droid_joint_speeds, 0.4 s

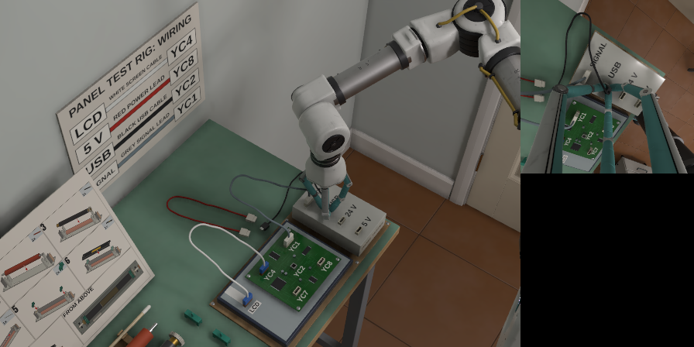R joints 105 49 -119 103 -89 77 60, 476 -237 69, -3 -13 -99, -99 15 1, 6, tips 0 -9 197, 5 7 201, -7 6 201. Torso joints 391. Base. Camera 142 731 1437, 29 -56 -78, -89 -46 0

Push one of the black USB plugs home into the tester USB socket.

[-0.01, -0.02, 0.01, -0.06, 0.07, 0.03, -0.07, 0.99, 0.000, 0.000, 0.000, 0.004, -0.020, -0.009, 0.005, -0.016, -0.012, 0.000, 0.000, 0.000, 0.000]
